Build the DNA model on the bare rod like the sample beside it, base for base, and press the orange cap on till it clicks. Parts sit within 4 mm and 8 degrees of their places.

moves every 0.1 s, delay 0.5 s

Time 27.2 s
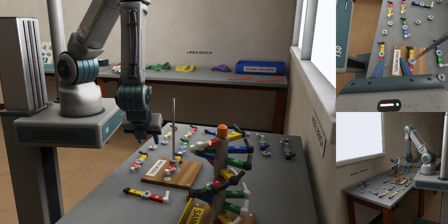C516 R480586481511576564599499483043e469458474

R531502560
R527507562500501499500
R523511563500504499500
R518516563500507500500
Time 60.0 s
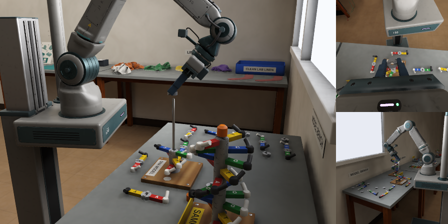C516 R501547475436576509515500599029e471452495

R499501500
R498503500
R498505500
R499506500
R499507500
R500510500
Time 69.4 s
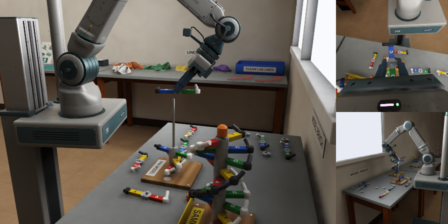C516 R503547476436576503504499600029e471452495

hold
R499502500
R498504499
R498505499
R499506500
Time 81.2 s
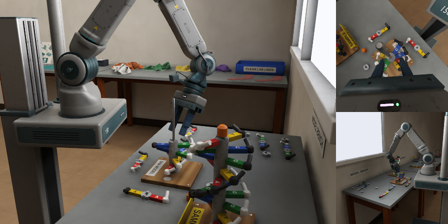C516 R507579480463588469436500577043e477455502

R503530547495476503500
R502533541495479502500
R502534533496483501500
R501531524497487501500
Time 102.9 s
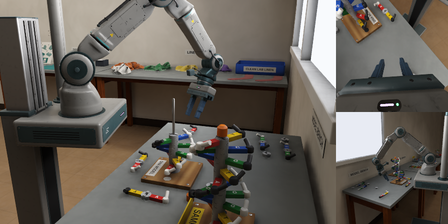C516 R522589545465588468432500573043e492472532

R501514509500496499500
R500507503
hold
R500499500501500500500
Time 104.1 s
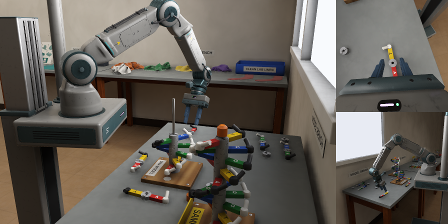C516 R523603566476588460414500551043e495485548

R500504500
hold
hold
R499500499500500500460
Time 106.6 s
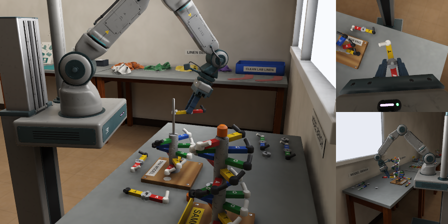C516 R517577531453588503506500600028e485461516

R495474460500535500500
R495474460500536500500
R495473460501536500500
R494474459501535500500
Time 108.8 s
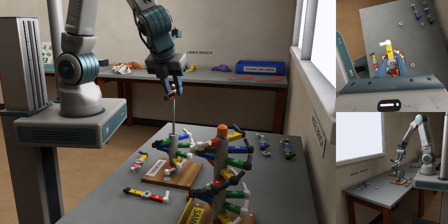C516 R504548475522588542589500455028e442440498

R500509500
R500517500
R500526500
R500538500
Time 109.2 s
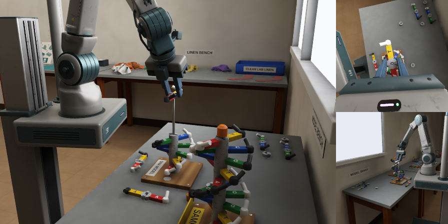C516 R504550475522588542589500455028e444440497

R500546500
R500544500
R500537500
R499525500
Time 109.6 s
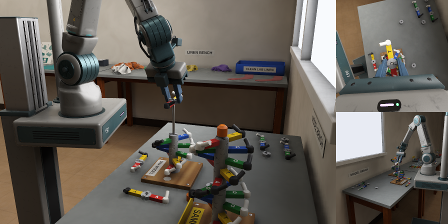C516 R504557475522588542589500455028e448442495

R499516500
R500507500
R500502500
hold
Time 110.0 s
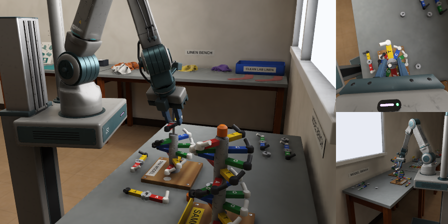C516 R503575475521588542589500455028e461449487

hold
R500500500500500500515
hold
hold
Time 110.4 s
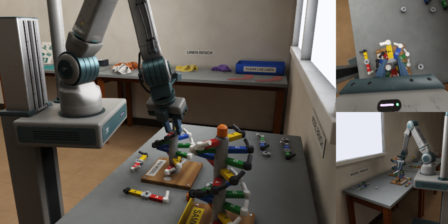C516 R503579475522588542589500455028e463451485

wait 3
R498490495
R495479488
R493472477502498500500
R496472469504496499500
R507478469505495498500
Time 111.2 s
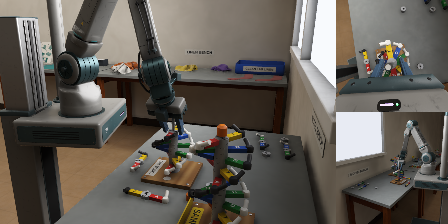C516 R503579475522588542589500455043e463451485

R519484478506495497500
R535489492507497497500
R548492506506498497500
R553498524505500498500
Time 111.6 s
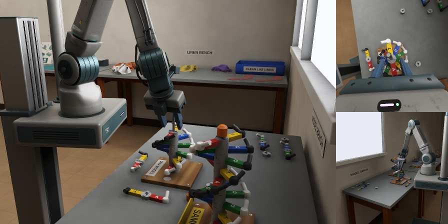C516 R501570468521587544590500456043e458448485

R550505538504502498500
R543513547502503499500
R536518552501504499500
R530522555501505499500
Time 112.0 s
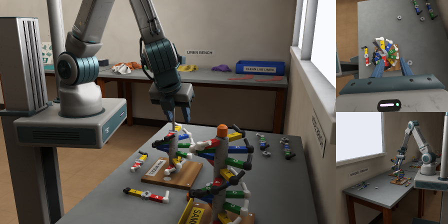C516 R512564461522582553592500461043e465453480

R527525556501505499500
R525528555501505499500
R523531554500505499500
R522533553500504499500
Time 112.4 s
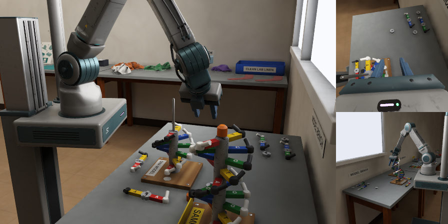C516 R532567477524579556591501460043e473456485

R521534552501504499500e526521514
R519534548501504499500
R517532543501504499500
R514528534501503499500
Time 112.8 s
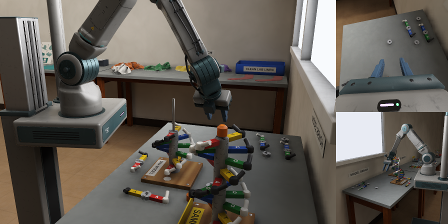C516 R544578501529578556588501453043e481461490

R511524525500502499500
R507518515500502499500
R503513508
hold
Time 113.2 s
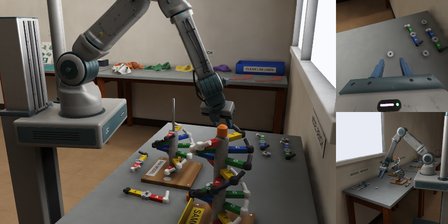C516 R552593523532577555586500448043e492471495

R500502500
hold
hold
hold
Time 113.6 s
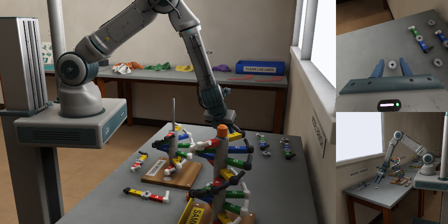C516 R556602532535577554584500446043e498478497

R500512500
R500524500
R500527500
R500521500
R499511500
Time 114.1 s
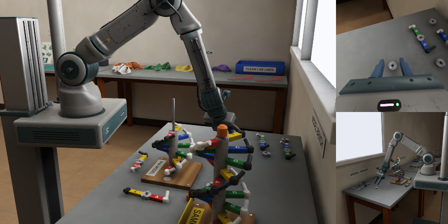C516 R556603532535577554584500445043e498478497

R500504500
hold
hold
R500499500500500500460
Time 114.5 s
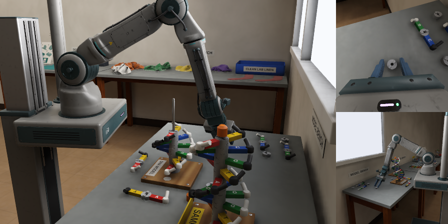C516 R556613533535577554584500446043e503486495

R500499500500500500460
R500500500500500500471
hold
hold
hold
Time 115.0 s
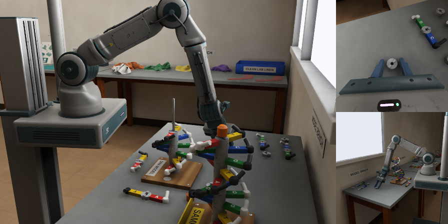C516 R556614533535577554584500445043e503487495

R499488499
R497475497
R491462490500499500500
R484456482
R478452474500498501500
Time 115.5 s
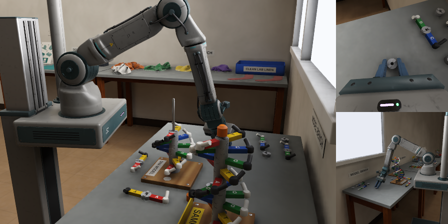C516 R556614533535577554584500446028e503487495

R473452469
R471453467500498500500
R470454466500498500500
R469455465500497501500
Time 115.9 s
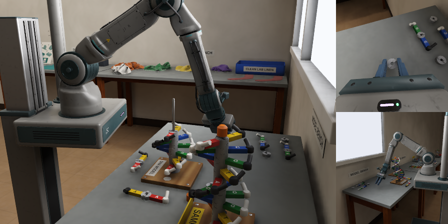C516 R553599528535577554584500446028e495474495

R468457464
R467458464500498501500
R466460463500498500500
R464462462500498500500
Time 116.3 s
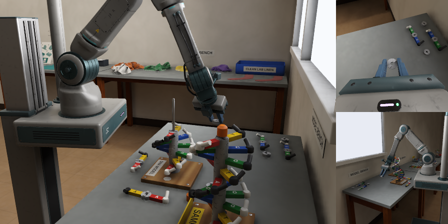C516 R541579515534577555585499448028e478458493

R462466462
R462473462
R465481463
R471489468
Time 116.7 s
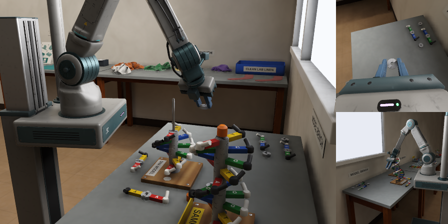C516 R527561499532577555587500450028e460447493

R477494473
R484497481501500500500
R491498488
R496499495
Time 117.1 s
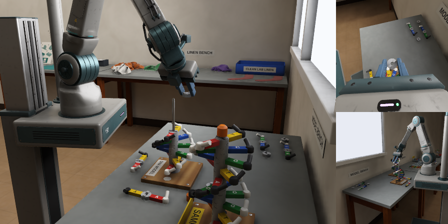C516 R511549484532577556587500451028e447442494

hold
hold
R500501500
hold
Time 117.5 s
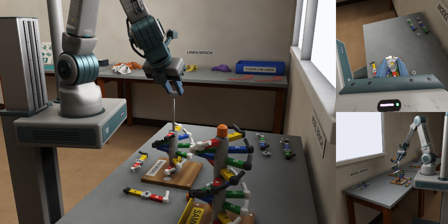C516 R504547475532576557587500451028e445442492

hold
hold
R500501501
R501503502
R501505502
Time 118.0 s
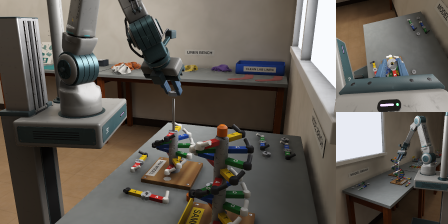C516 R504547475532576556587500451028e445442491

R500506501
R500507500
R500509500
R500516500
R500524500
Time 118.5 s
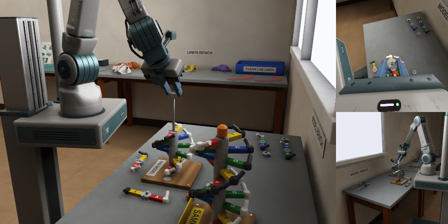C516 R504548475532576556587500451028e446442491

R500534500
R500541500
R500540500
R500533500
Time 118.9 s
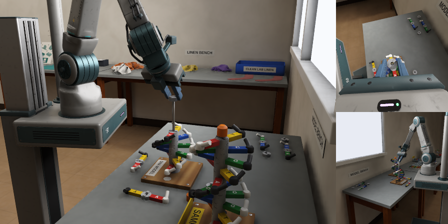C516 R504553475532576556587500451028e448443489

R500523500
R500515500
R499507500
hold
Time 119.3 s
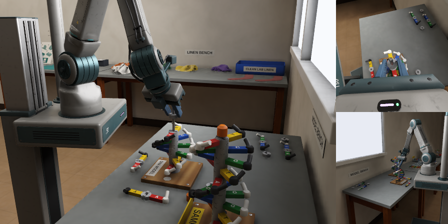C516 R504569475531576557587500451028e458449481

hold
R500500500
hold
hold
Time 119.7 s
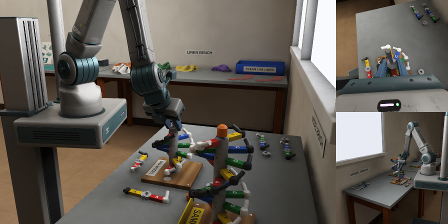C516 R504576475532576557587500451028e462453477

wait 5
R500500500500500500515
hold
hold
hold
R497489495
R493479487499502500500
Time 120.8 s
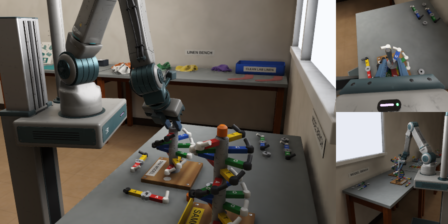C516 R504576475532576557587500451042e462453477

R484475475498508501500
R477478465498516502500
R473487459497524503500
R472499457496530504500
R476514460496534504500
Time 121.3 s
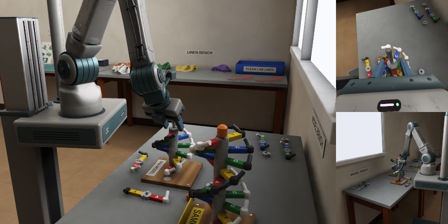C516 R503573474532576556587500451043e459451479

R481527466497536505500
R487538472498536506500
R492544477498535506500
R495547482498533506500
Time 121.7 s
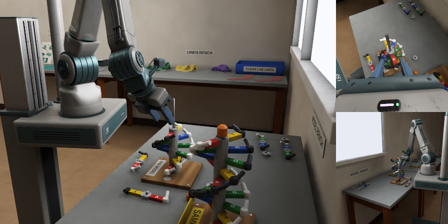C516 R493566459543580543570500429043e449446480

R496548487499529506500
R497544491500522504500
R498536494500514503500
R499525496499508502500
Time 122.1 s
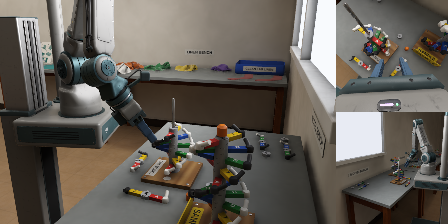C516 R486578445552584514525501403043e452450473

R500516498
R501508499500501500500
hold
hold
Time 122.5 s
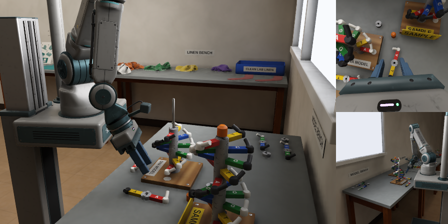C516 R484597440547588495488501401043e463461463

hold
hold
hold
R500512501
